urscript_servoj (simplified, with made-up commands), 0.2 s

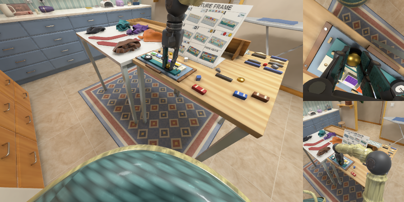R joints 148 5 51 99 -30 -66 64, 607 136 876, 0 0 -100, 10 100 0, 28. Torso joints 286. Base. Camera 110 30 1135, 62 25 -74, 38 -92 0
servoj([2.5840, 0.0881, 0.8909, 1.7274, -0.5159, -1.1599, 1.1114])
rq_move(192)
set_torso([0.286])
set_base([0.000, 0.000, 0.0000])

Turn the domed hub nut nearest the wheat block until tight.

servoj([2.5809, 0.0884, 0.8926, 1.7259, -0.5196, -1.1600, 1.1049])
rq_move(169)
